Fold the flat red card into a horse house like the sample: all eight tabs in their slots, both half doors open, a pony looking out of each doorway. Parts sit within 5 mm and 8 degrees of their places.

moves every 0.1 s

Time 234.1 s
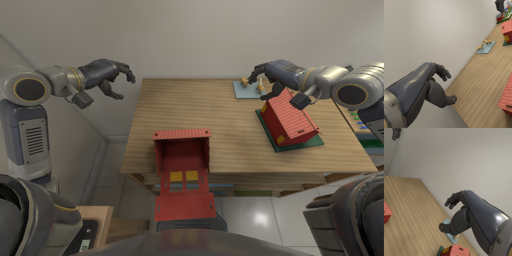C558 R555586342482593533453463580048t515515625i524578626m506578625r490540566l479539560e627571250 L447586343519593533453538420048t515485625i524422625m506422625r490460566l479461559e399608264 E500558

B501469474
B501457465
B501448458
B501444455
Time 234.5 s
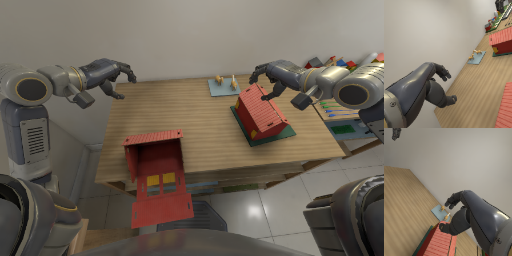C558 R555586342482593533454463580048t515515625i524578626m506578625r490540566l479539560e623572250 L448586343519593533453538420048t515485625i524422625m506422625r490460566l479461559e395608262 E500558

B500445455
B500450458
B501458464
B501469474
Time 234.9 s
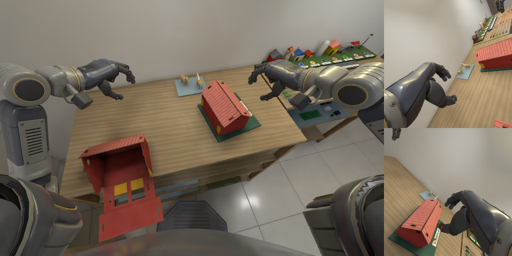C558 R554586342481593533454462580048t515515625i524578626m506578625r490540566l479539560e623571250 L446586343518593533453538420048t515485625i524422625m506422625r490460566l479461559e395608263 E500558

B500482485
B501492493
B505490490
B511478478
